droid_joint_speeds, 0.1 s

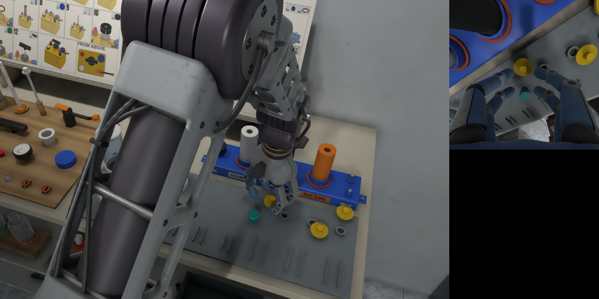R joints 11 37 106 0 37 110, 824 -100 55, 0 0 -100, -51 -86 0, 34, tips 18 -25 147, 18 25 146, -18 25 146, -18 -25 146. Torso joints 392. Camera 287 -162 748, 66 21 -72, 32 -95 2

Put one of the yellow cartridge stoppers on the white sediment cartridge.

[-0.01, 0.10, -0.01, 0.00, -0.09, 0.02, 0.76, 0.003, 0.038, 0.001, 0.000, -0.019, -0.001, 0.000, -0.027, 0.001, 0.000, 0.019, -0.001, 0.000]
